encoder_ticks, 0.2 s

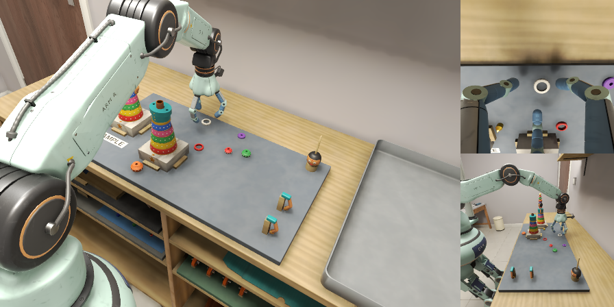R joints -13 59 55 -2 59 134, 635 148 54, 0 0 -100, -50 -86 0, 68, tips 0 -42 145, 36 21 144, -36 21 144. Torso joints 286. Base. Camera -107 -354 678, 66 35 -67, 52 -85 7
1902,2718,2675,2025,2718,3571,68,0,-42,145,36,21,144,-36,21,144,286,0,0,2048

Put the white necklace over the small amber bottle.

1905,2720,2678,2026,2713,3569,56,0,-36,140,26,15,133,-25,15,133,286,0,0,2048
